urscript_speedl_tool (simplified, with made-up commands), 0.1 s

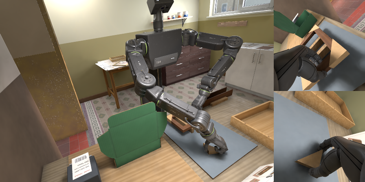R 290 596 493, -13 99 2, 98 14 -13, 51, tips 13 8 105, 20 72 106, 5 70 105, -8 34 55, -17 32 50. L 315 563 763, 10 99 -5, 90 -7 44, 19, tips 13 -24 104, 19 -55 105, 4 -55 105, -9 -36 47, -18 -35 43. Base. Camera 1442, -6 43 90, 99 13 0

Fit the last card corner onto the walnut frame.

right: speedl(in_tool([0.000, 0.000, 0.000, 0.00, 0.00, 0.00]), a=5)
right: rq_move(150)
right: set_thumb([0.000, 0.025, 0.000])
right: set_index([0.000, -0.034, 0.000])
right: set_middle([0.000, 0.000, 0.000])
right: set_ring([0.000, 0.000, 0.000])
right: set_little([0.000, 0.000, 0.000])
left: speedl(in_tool([0.000, 0.000, 0.000, 0.00, 0.00, 0.00]), a=5)
left: rq_move(243)
left: set_thumb([0.000, 0.000, 0.000])
left: set_index([0.000, 0.000, 0.000])
left: set_middle([0.000, 0.000, 0.000])
left: set_ring([0.000, 0.000, 0.000])
left: set_little([0.000, 0.000, 0.000])
set_base([0.000, 0.000, 0.00])
